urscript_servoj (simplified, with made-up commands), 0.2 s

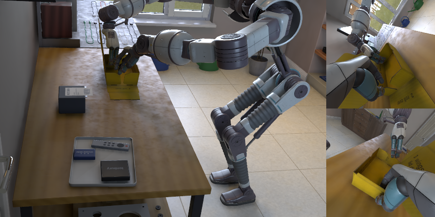R joints 114 48 -93 88 112 -61 -58, 765 -186 800, 0 -7 -100, 2 100 -7, 15, tips 22 40 152, 27 75 152, 6 76 152. L joints 122 48 -104 110 73 -23 -22, 755 36 848, 48 -11 -87, -8 98 -17, 10, tips 18 -43 152, 28 -73 154, 5 -75 155. Torso joints 354. Base. Camera 1028 1817 1633, -24 -85 -48, -97 22 9
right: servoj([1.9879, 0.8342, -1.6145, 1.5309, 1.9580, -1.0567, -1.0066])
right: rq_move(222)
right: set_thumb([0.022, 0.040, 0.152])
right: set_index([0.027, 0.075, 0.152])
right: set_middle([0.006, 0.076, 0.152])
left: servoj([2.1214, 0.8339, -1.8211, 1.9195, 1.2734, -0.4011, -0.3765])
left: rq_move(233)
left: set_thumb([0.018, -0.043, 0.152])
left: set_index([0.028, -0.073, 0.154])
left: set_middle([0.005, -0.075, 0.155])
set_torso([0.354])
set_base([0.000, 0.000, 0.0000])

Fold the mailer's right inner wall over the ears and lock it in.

right: servoj([1.9857, 0.8328, -1.6149, 1.5276, 1.9581, -1.0590, -1.0098])
right: rq_move(254)
right: set_thumb([0.027, 0.085, 0.128])
right: set_index([0.029, 0.049, 0.140])
right: set_middle([0.007, 0.065, 0.147])
left: servoj([2.1256, 0.8472, -1.7934, 1.9495, 1.2352, -0.4434, -0.2129])
left: rq_move(219)
left: set_thumb([0.021, -0.038, 0.153])
left: set_index([0.029, -0.076, 0.154])
left: set_middle([0.006, -0.077, 0.155])
set_base([0.000, 0.000, 0.0001])
